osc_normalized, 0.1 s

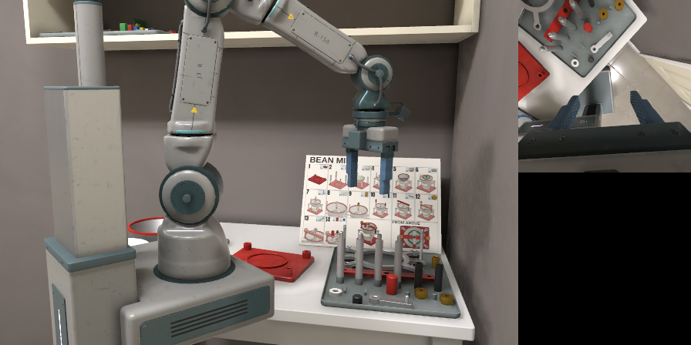R 371 -177 292, 0 0 -100, -3 -100 0, 79. Base. Camera -401 -861 495, 58 80 -17, 81 -59 0

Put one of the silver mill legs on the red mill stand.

[0.059, 0.110, -0.068, 0.000, 0.003, -0.020, -0.22, 0.000, 0.000, 0.000]
